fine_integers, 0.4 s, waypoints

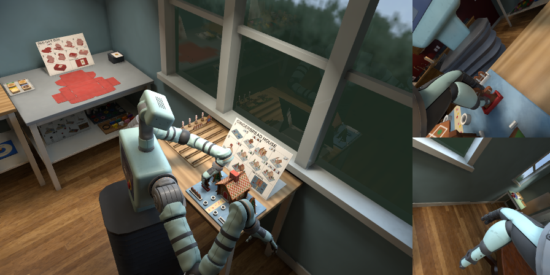R 307 -517 278, 0 0 -100, 70 -71 0, 81, tips 13 -10 103, 18 89 104, 3 90 105. L 338 22 54, -5 2 -100, 98 19 -5, 3, tips 12 -33 105, 18 -48 106, 3 -47 106. Base. Camera -182 -951 1297, 35 68 -64, 91 -42 5
30683,-51710,27778,29079,11865,-2,8060,1261,-1034,10330,1782,8898,10428,339,8962,10529,33762,2158,5384,-19615,-23830,297,267,1246,-3259,10479,1754,-4837,10628,265,-4736,10576,0,0,0

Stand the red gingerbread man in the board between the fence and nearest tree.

30699,-51652,27811,29120,11881,-88,8060,1258,-1031,10331,1785,8896,10429,337,8960,10529,33762,2158,6584,-19475,-23887,177,850,1279,-2910,10517,1761,-5190,10651,254,-5084,10611,7,10,-1
